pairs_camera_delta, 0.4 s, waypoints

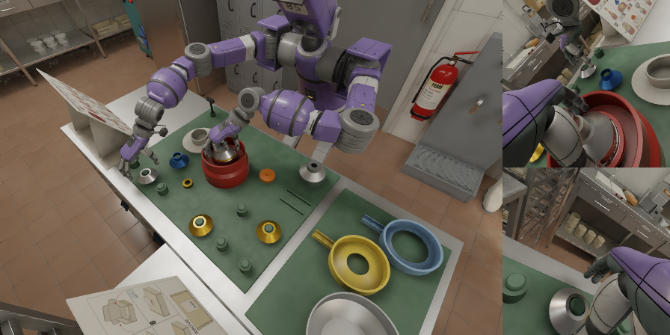R -389 4 870, 3 65 76, -78 49 -39, 87, tips 15 -4 124, 24 97 126, 6 97 125, -10 40 66. L -96 -60 839, 2 65 76, 97 -19 13, 81, tips 15 1 124, 24 -95 125, 6 -95 125, -10 -40 63. Base. Camera 1585, -4 -64 -77

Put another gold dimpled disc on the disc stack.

R: position x=+0 y=+0 z=+0 grip=+1 thumb thumb_x=+0 thumb_y=+0 thumb_z=+0 middle middle_x=+0 middle_y=+0 middle_z=+0 ring ring_x=+0 ring_y=+0 ring_z=+0 | L: position x=-10 y=+2 z=-44 rotation rx=-0.2 ry=-2.5 rz=-2.8 grip=+5 thumb thumb_x=+0 thumb_y=+3 thumb_z=+0 index index_x=+0 index_y=-2 index_z=+0 middle middle_x=+0 middle_y=-1 middle_z=+0 ring ring_x=+0 ring_y=+0 ring_z=+3 | base forward=+0 left=+0 turn_left=+0.0
